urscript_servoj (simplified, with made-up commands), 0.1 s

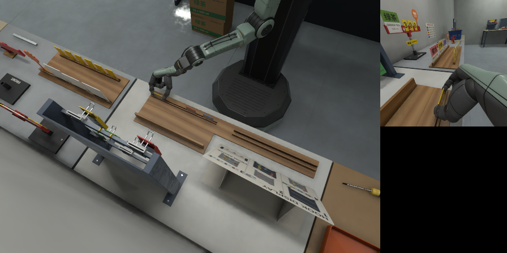R joints 28 1 97 -20 -48 79, 590 -298 37, 65 2 -76, 6 -100 2, 27, tips 20 23 149, 20 88 150, 8 52 86, -13 48 76. Torso joints 608. Base. Camera 972 217 997, -30 -28 -91, -53 85 -8
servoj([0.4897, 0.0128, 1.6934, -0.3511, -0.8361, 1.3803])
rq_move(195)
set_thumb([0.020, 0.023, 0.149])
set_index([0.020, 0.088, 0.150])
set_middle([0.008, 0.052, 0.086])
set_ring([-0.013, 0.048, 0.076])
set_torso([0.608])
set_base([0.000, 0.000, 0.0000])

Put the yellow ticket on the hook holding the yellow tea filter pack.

servoj([0.4896, 0.0130, 1.6987, -0.3497, -0.8410, 1.3779])
rq_move(228)
set_thumb([0.021, 0.036, 0.147])
set_index([0.021, 0.075, 0.148])
set_middle([0.008, 0.052, 0.082])
set_ring([-0.013, 0.048, 0.074])
set_base([0.000, 0.000, 0.0005])
